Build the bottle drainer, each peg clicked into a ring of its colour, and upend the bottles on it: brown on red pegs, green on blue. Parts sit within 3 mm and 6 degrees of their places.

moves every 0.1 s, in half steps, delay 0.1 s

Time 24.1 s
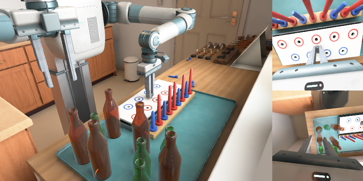C528 R450548359500600500579500561050e372509345 L512611444500600500439500420013e563533511

L502508501
L501508503
L499508502
L499506502
L499504502
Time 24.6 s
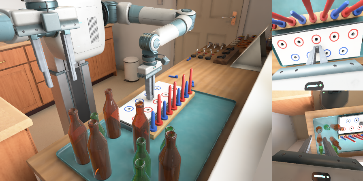C528 R450548359500600500579500561050e372509345 L513613444500600500439500420013e563535511

hold
hold
L498500504500500500512
hold
hold
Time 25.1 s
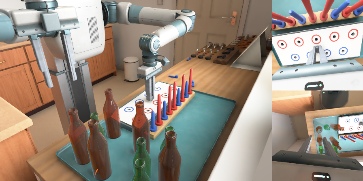C528 R450548359500600500579500561050e372509345 L512614444500600500439500420025e563535511

L499500502
L499496502500502500510
L499478502500510500500
L501456503500522500500
L501430503498534499500
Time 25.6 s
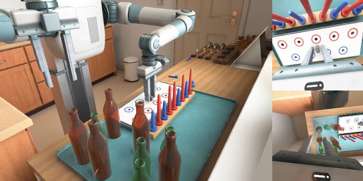C528 R450548359500600500579500561050e372509345 L512611443500600500435500424035e563533511

L500414504500542500500
L498406504500546500500e503430499
Re503498499 L499404502500548500500e501432498
L500408500500550500500e500438500
L499414497500550500500e497450497
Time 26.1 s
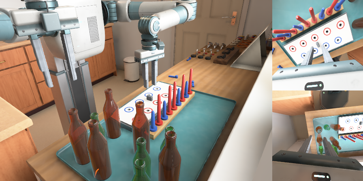C528 R450548359500600500579500561050e371508345 L512592443500600499414500449035e564519511

L499426493500548500500e496458494
L499438488500548500500e491466485
L499452482500548500500e493474486
L499460478500548500500
L499470473500548500500
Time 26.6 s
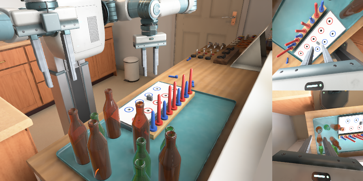C528 R450548359500600500579500561050e372509345 L512579440500600499401500484035e563512509

L498476471500548500500
L498482469500550500500
L499486467500550500500
L497492466500550500500
L498496464500548500500
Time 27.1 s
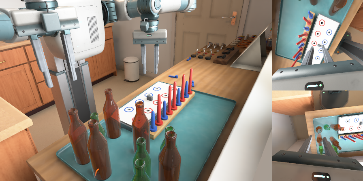C528 R450548359500600500579500561050e372509345 L512576433500600500402500520035e560511503

L499498462498548499500
L499498462498548499500
L499498462498548499500
L498498460500548500500
L499498458500548500500
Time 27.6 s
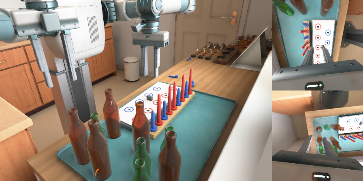C528 R450548359500600500579500561050e372509345 L512576424500600500416500554035e557512496

L498498455500548500500
L498496451498548499500
L496496444498550499500
L498498434498550499500
L498500425498550499500
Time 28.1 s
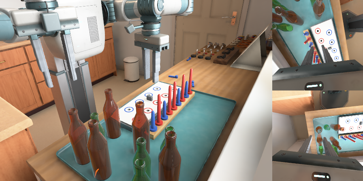C528 R450548359500600500579500561050e372509345 L512575412500600500441500581035e552513487

L497502418498548499500
L498510416498548499500
L496536420498544499500
L498566429498540499500
L499584452498528499500
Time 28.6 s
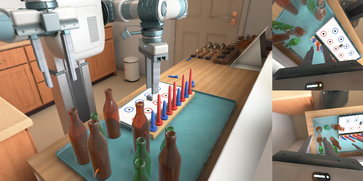C528 R450548359500600500579500561050e372509345 L511581394499600500471500596035e542517474

L500582476
L500558496
L499532502
hold
hold
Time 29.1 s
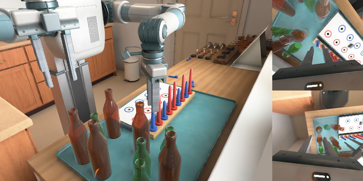C528 R450548359500600500579500561050e372509345 L511593391500600500478500597035e540524472

hold
hold
hold
L498528504
L497558503
L497582503
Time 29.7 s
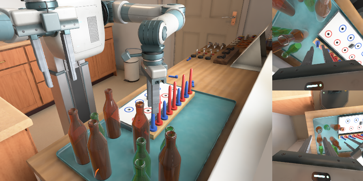C528 R450548359500600500579500561050e372509345 L511597391500600500478500597035e540526472

L497580501
L497556501
hold
hold
hold
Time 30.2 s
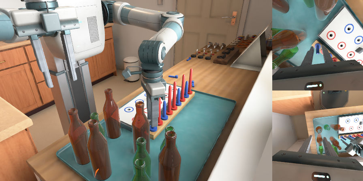C528 R450548359500600500579500561050e372509345 L511608391500600500478500597035e539533471

L501498503500500500464
hold
hold
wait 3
L500466504
L496440509
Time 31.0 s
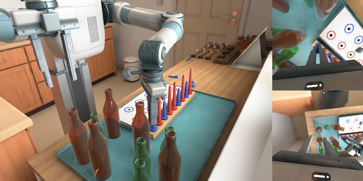C528 R450548359500600500579500561050e372509345 L511608391500600500478500597012e539532471

L473436541
L447460577
L428482604
L423490615
L423492617
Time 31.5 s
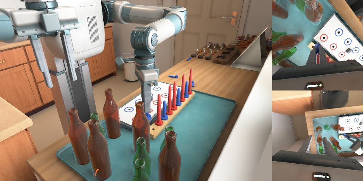C528 R450548359500600500579500561050e372509345 L502599402501600499478501597013e546527478

L423494615
L432500599
L445504581
L464506552
L481504529
